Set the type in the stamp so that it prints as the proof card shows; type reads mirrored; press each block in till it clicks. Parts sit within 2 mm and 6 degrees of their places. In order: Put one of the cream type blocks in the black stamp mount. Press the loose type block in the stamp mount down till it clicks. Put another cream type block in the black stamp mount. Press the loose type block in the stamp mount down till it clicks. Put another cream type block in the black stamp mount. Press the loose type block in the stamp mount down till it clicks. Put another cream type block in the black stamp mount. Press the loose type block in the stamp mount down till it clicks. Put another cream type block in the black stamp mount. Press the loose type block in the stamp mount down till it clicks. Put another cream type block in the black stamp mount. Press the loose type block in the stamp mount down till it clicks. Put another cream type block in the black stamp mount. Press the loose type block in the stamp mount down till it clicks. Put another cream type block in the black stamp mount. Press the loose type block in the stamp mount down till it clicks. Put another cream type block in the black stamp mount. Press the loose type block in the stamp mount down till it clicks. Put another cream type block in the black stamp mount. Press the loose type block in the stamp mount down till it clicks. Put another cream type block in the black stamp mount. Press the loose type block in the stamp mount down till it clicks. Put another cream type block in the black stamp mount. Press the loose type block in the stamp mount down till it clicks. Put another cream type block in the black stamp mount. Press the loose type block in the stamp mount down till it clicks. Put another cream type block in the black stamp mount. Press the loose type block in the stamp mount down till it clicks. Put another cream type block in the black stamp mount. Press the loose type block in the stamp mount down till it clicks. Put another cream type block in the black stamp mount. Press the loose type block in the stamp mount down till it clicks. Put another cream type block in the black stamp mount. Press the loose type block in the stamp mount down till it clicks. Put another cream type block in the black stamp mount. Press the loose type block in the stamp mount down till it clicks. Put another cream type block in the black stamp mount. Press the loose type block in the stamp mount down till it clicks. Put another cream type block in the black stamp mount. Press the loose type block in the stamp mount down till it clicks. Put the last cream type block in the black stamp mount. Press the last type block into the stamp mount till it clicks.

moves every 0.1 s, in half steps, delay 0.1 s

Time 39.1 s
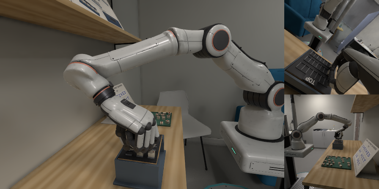C513 R497569347506600499597494476000t525557653i527573655m509562592r486559582l469558574e558488375

R502490508m500501497r500502498l500501498
R502486516m500501498r499502499
R505482534
R505482557500502500500
R505486588500506500500t500503498i500499498m500500503r500499502l501499502
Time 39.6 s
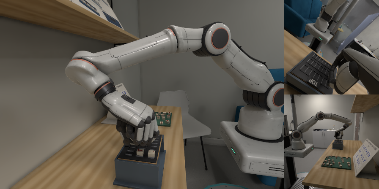C513 R497566354506600498597494476000t525557654i527573656m510564589r485561580l469559573e559485379

R505490611499508498500t500494500i499509500m500499505r500497509l502497508
R506494623499510498500t500488502i498515500m499499513r500498507l501498506
R505498627502512499500t500489501i498513501m499499508r500498510l501498508
R505500627502514499500l500499506
R505504627502514499500m500500503r500499504l501499503
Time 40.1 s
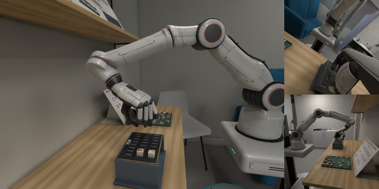C513 R498565386505600497594494466009t524545655i525588657m509562600r486557593l470555583e562480393

R506508629502514499500r500500501l500500501
R505510627502512499500m500500503
R505512627502512499500m500500503
R505516627502514499500
R505518625502514499500
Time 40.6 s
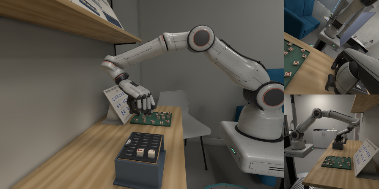C513 R499568421505600496589493454009t524545655i525589657m509561605r486557593l469555584e561483410

R506522623504514499500
R504528623504512499500
R505534619502512499500
R504538600502512501500
R503540580502510501500
